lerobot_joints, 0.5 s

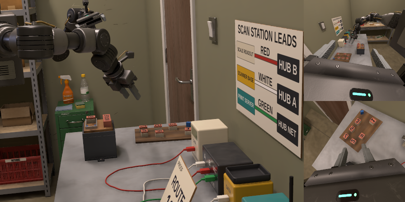R joints 107 80 -111 122 -47 -4 -85, 497 -396 191, 51 36 -79, 57 -82 -1, 44. L joints 59 38 -24 116 -58 28 -116, 465 93 432, -7 -99 -9, -95 9 -30, 110. Torso joints 815. Base. Camera 72 -1983 559, 29 93 -23, 95 -31 -6
{"right_j1.pos": 107.4, "right_j2.pos": 80.5, "right_j3.pos": -111.5, "right_j4.pos": 122.0, "right_j5.pos": -46.8, "right_j6.pos": -3.6, "right_j7.pos": -84.7, "right_grip.pos": 40, "left_j1.pos": 58.6, "left_j2.pos": 38.5, "left_j3.pos": -23.6, "left_j4.pos": 116.0, "left_j5.pos": -58.3, "left_j6.pos": 28.4, "left_j7.pos": -115.7, "left_grip.pos": 100, "t1.pos": 814.8, "forward.pos": 0.0, "left.pos": 0.0, "turn_left.pos": 0.0}

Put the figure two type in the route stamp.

{"right_j1.pos": 106.6, "right_j2.pos": 62.7, "right_j3.pos": -114.4, "right_j4.pos": 115.8, "right_j5.pos": -53.9, "right_j6.pos": -15.7, "right_j7.pos": -54.6, "right_grip.pos": 40, "left_j1.pos": 58.6, "left_j2.pos": 38.5, "left_j3.pos": -23.5, "left_j4.pos": 116.0, "left_j5.pos": -58.3, "left_j6.pos": 28.5, "left_j7.pos": -115.7, "left_grip.pos": 100, "t1.pos": 814.7, "forward.pos": 0.2, "left.pos": 0.0, "turn_left.pos": 0.0}
